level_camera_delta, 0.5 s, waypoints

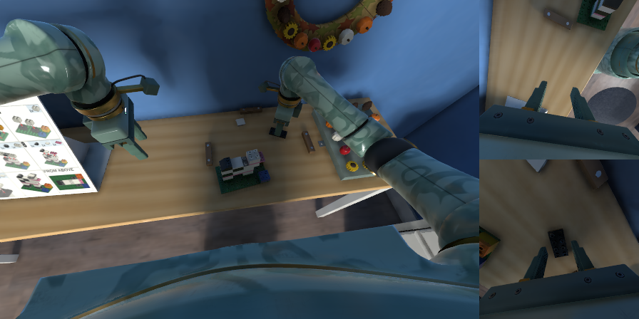R 144 491 397, 0 100 0, 33 0 94, 46. L -236 347 225, 0 100 0, 29 0 -96, 47. Base. Camera 528, 0 88 47, 100 0 0

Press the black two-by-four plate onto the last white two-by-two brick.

R500526500500500500500 L500500500 B500500500
